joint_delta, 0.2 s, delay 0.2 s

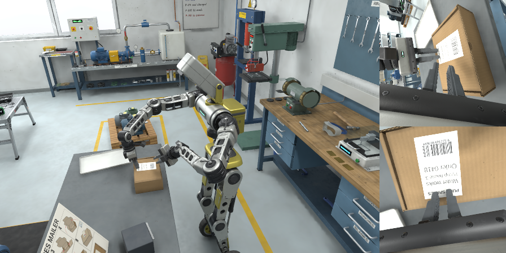R joints 89 4 -109 50 111 -83 46, 514 -35 91, -21 1 -98, 5 100 1, 16. L joints 72 55 -95 134 26 -42 145, 404 50 159, 55 -61 -57, -39 43 -82, 18. Torso joints 486. Base. Camera 588 1305 1007, -26 -85 -46, -95 31 -3

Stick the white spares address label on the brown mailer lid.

R497501498497498501497501 L567557500508616534431500 B500500500
